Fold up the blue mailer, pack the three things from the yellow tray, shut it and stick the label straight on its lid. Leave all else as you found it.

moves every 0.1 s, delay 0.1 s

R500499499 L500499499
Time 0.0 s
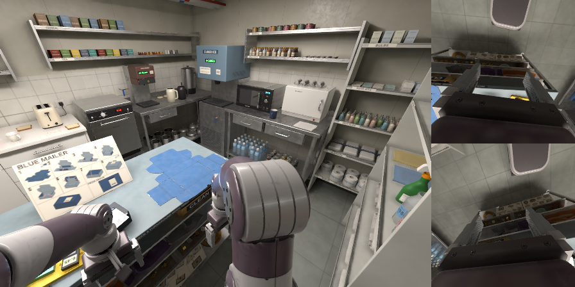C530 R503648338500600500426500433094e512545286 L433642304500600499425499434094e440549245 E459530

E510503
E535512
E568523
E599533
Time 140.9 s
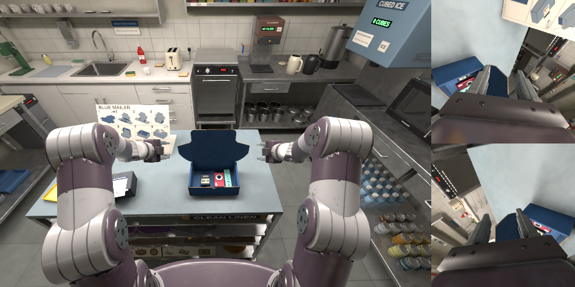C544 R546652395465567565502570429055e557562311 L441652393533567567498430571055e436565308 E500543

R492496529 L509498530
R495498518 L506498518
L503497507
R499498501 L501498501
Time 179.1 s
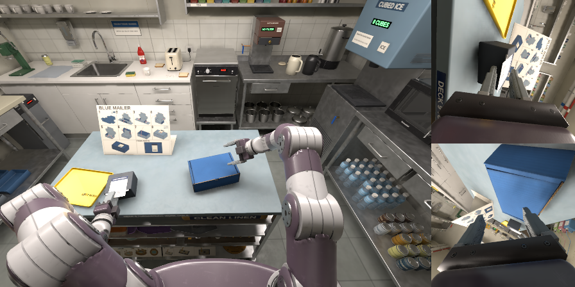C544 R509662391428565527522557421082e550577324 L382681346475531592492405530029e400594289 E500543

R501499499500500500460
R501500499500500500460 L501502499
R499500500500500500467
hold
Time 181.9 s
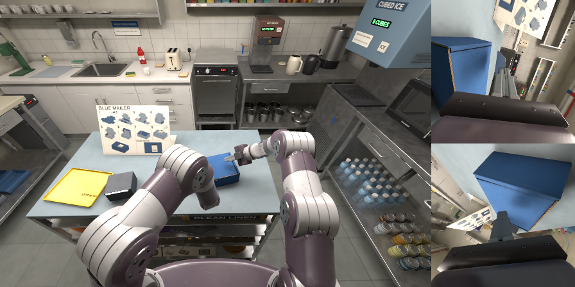C544 R508672391428565526523557421000e549584327 L481660377472531591491405530000e485578303 E500543

R499503499 L539506511
L518502505
R499499498
hold
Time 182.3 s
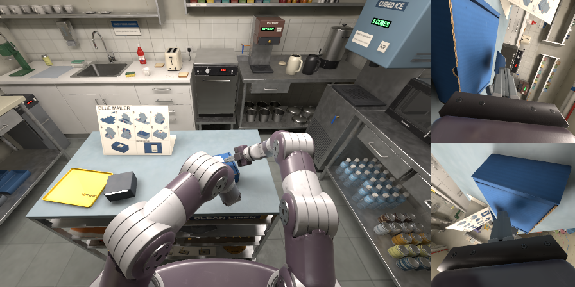C544 R507673390428565526523557421000e548585327 L494663381473531591491405530000e491582303 E500543

hold
hold
hold
L497499500
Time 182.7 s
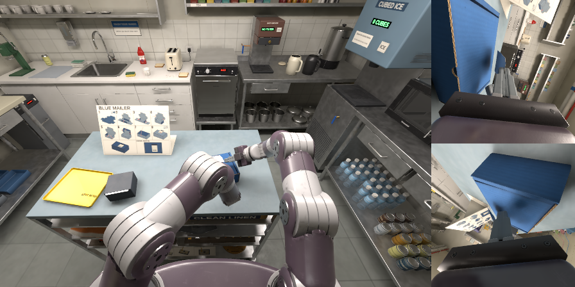C544 R508673390428565526523557421000e549585327 L494663381473531591491405530000e491582304 E500543

hold
hold
hold
hold
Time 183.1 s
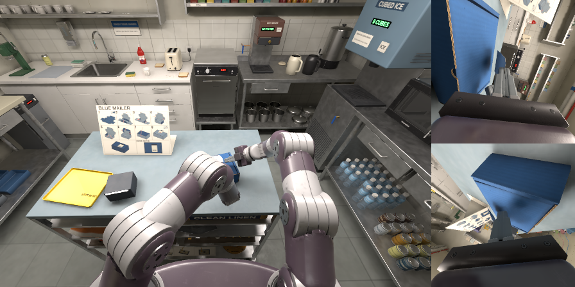C544 R508673390428565526523557421000e549585327 L494663381473531591491405530000e491582304 E500543

R498505498 L497504500500499500500
R497511497500499500500 L495508501
R497512498 L496511501
R499509499 L499512499
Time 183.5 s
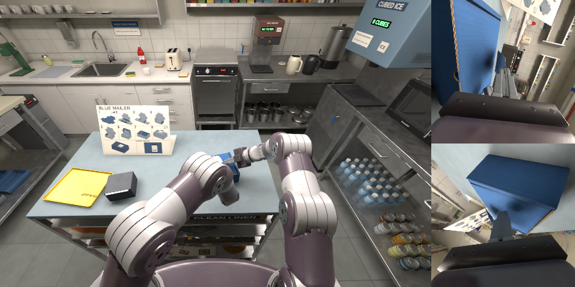C544 R507677390428565525524557421000e549588328 L493666382472532591491405530000e491585305 E500543

R500508499 L501512497
R500506498 L501512495
R499504498 L501511494
L500511495
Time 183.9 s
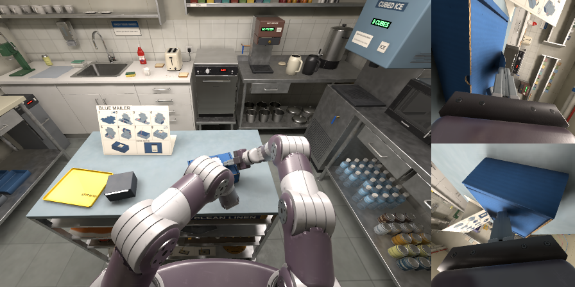C544 R507679390428564526523558422000e549589329 L493671380472531591491405530000e493589306 E500543

L500511496
L501512495
L501507497
hold
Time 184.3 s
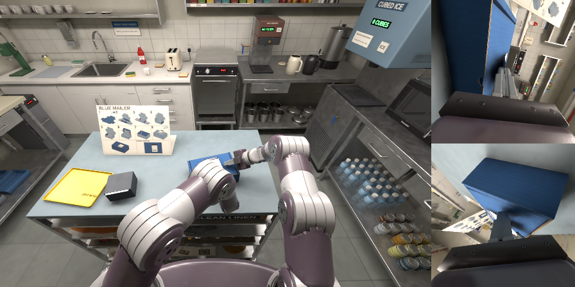C544 R507679390428564526523558422000e549589329 L494676379472531591491405530000e494593307 E500543

L499499499
L499499499
L499499499500500500512
R499505498
R499507498 L500499498500501500500
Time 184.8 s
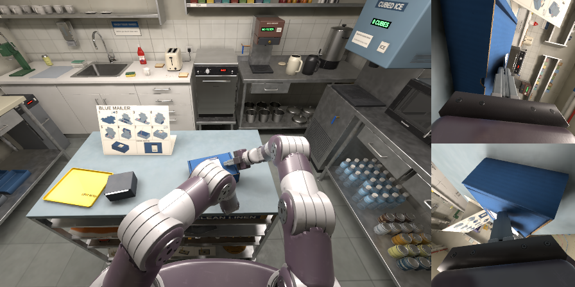C544 R507679390428564526523558422000e549590329 L494676379472531591491405530012e494593307 E500543

R499509498 L504495488498504500500
R499510498 L507491480495508500500
R499510497 L506490487492514500500
L503492500490518500500
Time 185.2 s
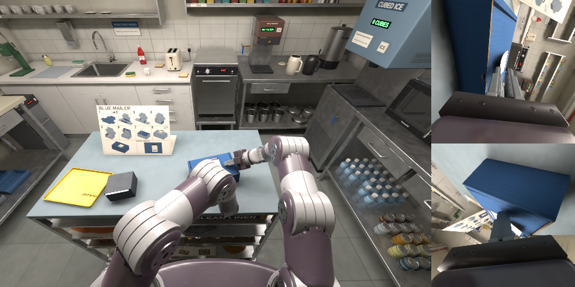C543 R507679391427563526523559423000e549591330 L496673374480536591494407535012e492586304 E500543

L500494507488520500500
L500494509488521499500
L500494511488521499500
L498495515489519500500
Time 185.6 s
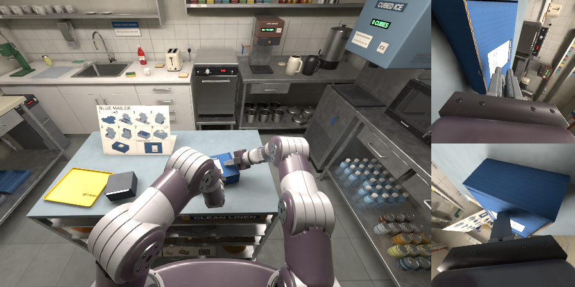C543 R507679391427563526523559423000e549591330 L497671377508551586506414551012e478576306 E500543

L495499525493513500500
L493504537496506500500
L492506543
L492506542
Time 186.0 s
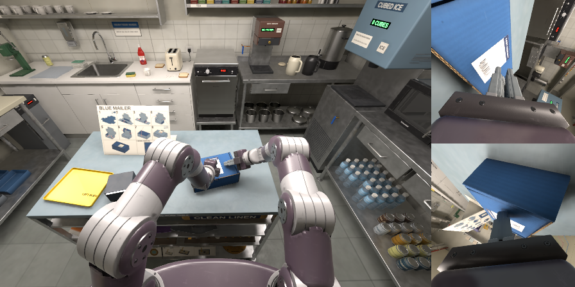C543 R507679391427563526523559423000e550590330 L495672390521559578515419557012e471578314 E500543

L493509530
L495513519501500500500
L498512508
L500509501
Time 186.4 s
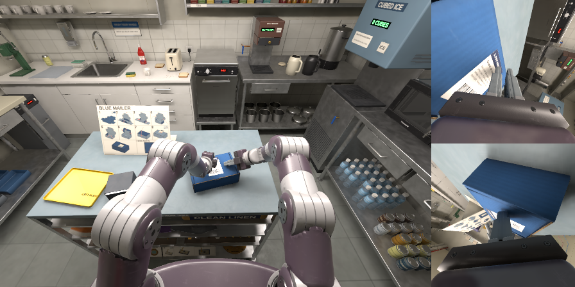C543 R507679391427563526523559422000e550590330 L492677401521559578515419557012e469585319 E500543

hold
L500503499
hold
hold
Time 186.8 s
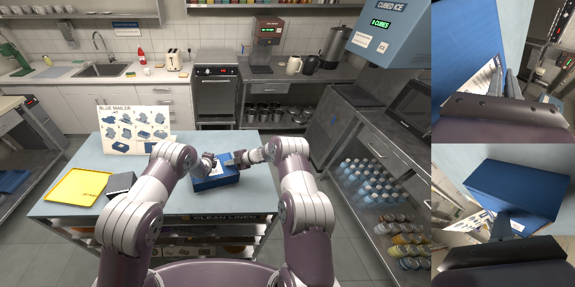C543 R507679391427563526523559423000e549591330 L492677401521558579515419556012e469586319 E500543

hold
L501504498
L503504489
L506504478
L509505471
L509505471
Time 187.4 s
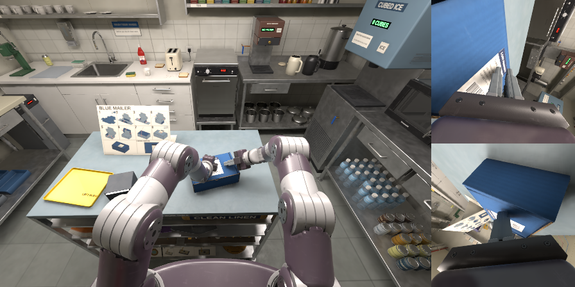C543 R508679391427563526523559422000e550590330 L494678394521557579515418555011e472584317 E500543

L509505471
L509504471
L509504471
L508503473
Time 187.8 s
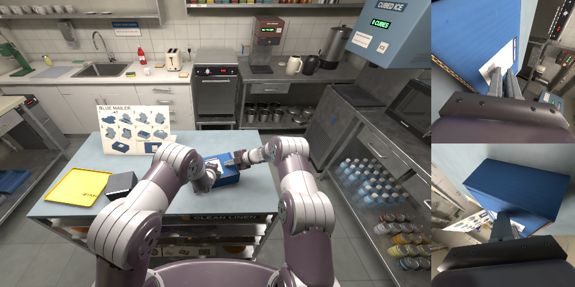C543 R507679391427563526523559423000e549591330 L497678383520557579515418555011e475581312 E500543

L504496481
L498488493
L486485514
L475490532
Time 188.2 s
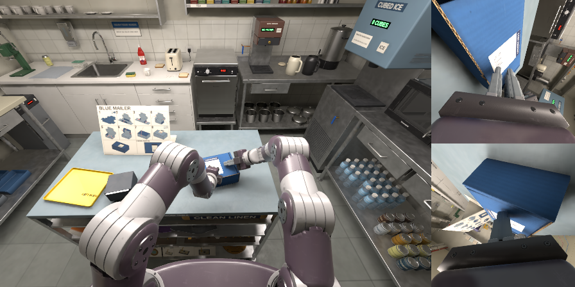C543 R507679391427563526523559423000e549591331 L496674381521558579515419556012e473577310 E500543

L468497542
L468501542
L477507530
L489512515
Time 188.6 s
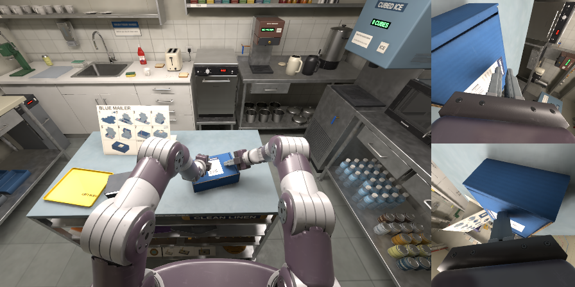C543 R508679391427563526523559422000e550590330 L484675396521559578515419557012e464581317 E500543

L497511506
L501508499
L504505488
L507504478
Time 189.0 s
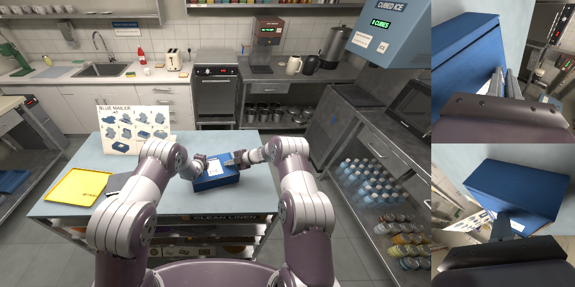C543 R508679391427563526523559422000e550590330 L483677397521558579515418556011e464583318 E500543

L509505472
L509505471
L509505471
L509505471
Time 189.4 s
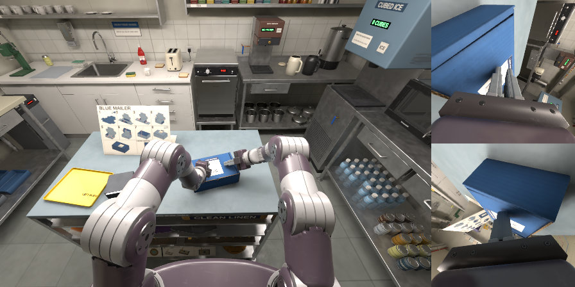C543 R507679391427563526523559422000e550591330 L487678386521557579515418555011e467581314 E500543

L509504470
R499508497 L509503472
R499494497 L509495481
R499480497 L507487490
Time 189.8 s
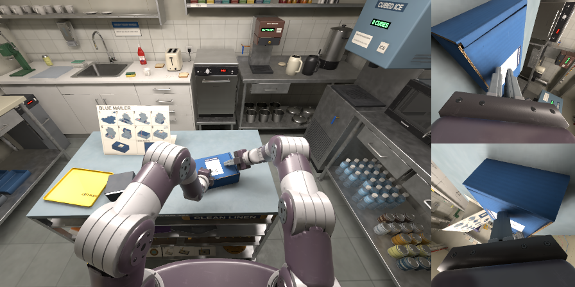C544 R507678390428564526523558422000e549589329 L490677376520558579515419556012e471578309 E500543

R498479499 L504487496
R499489498 L501494496
hold
hold
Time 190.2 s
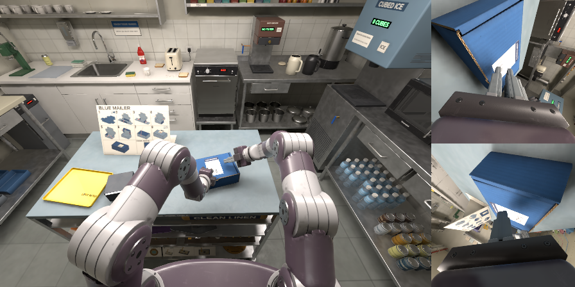C544 R507673390428565525524557422000e549585328 L491674374521559578515419557012e471575307 E500543

hold
hold
hold
L500499498
hold
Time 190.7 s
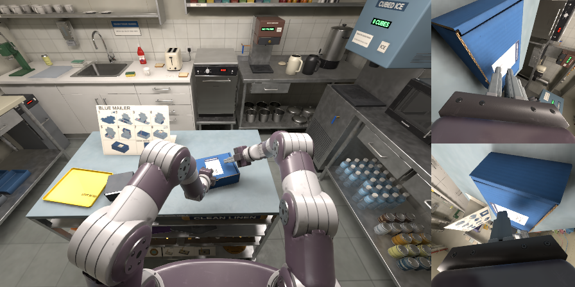C544 R507673390428565525524557421000e549585327 L491674374521559578515419557012e471575307 E500543

L500500499
hold
hold
R513485494500500500540 L486485490500500500538
R528471489500500500540 L470473480
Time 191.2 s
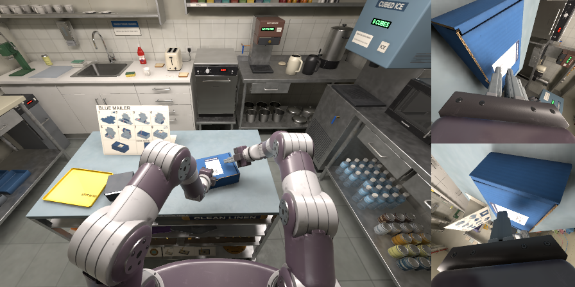C544 R508673389428565525524557421000e550583326 L491674374521559578515419557012e469572305 E500543

R538470488500500499540 L459475476
R543475489500500499519 L451482478
R545479491 L448487481
R546481492 L447489482
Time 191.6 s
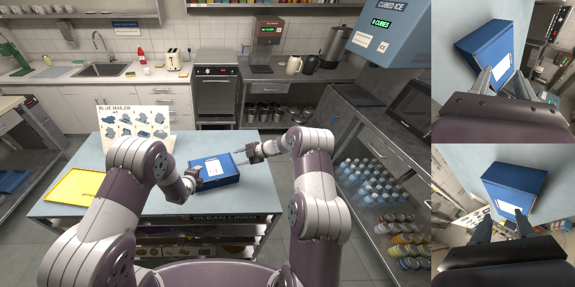C544 R525661386428565526524557421050e560575321 L472664365521559578515419557050e455563298 E500543

R546481491 L447490481
R543481491 L451490481
R527488493 L469493487
R510495497
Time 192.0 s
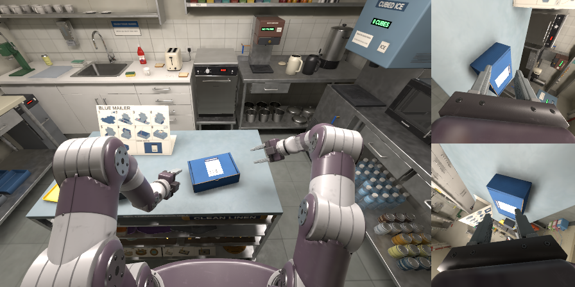C544 R543654383428565525524557421050e568572317 L452659357522559578515419557050e443559292 E500543

L498500499
hold
hold
R499499498
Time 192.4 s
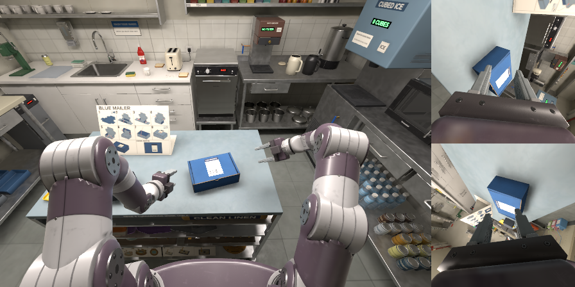C544 R544653383428565525524557421050e568572316 L451659357521559578515419557050e442559292 E500543

L499498498
R498499498
hold
hold
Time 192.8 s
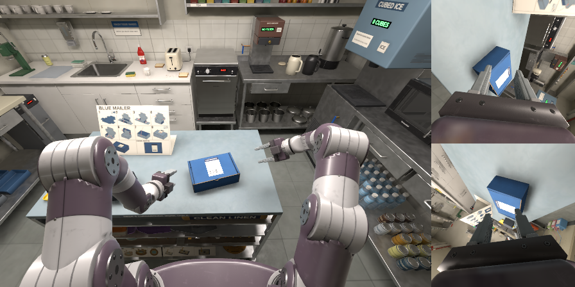C544 R544653383428565525524557421050e568572317 L451659357521559578515419557050e443559292 E500543

hold
hold
hold
hold
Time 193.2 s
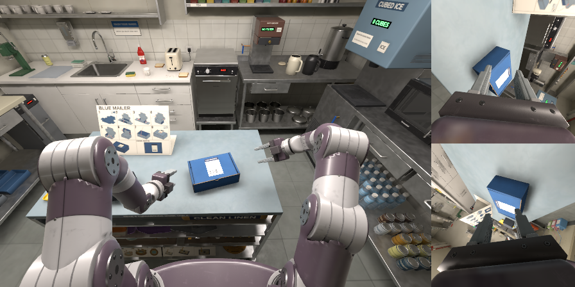C544 R544653383428565525524557421050e568572316 L451659357521559578515419557050e443559292 E500543

hold
hold
hold
hold
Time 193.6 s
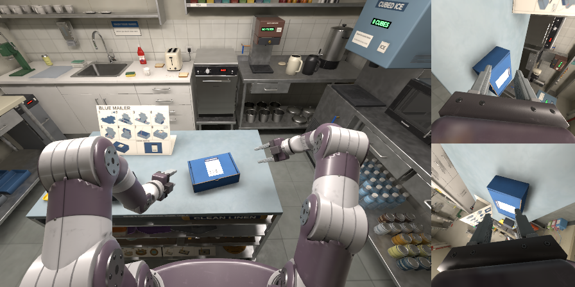C544 R544653383428565525524557421050e568572316 L451659357521559578515419557050e443559292 E500543

done
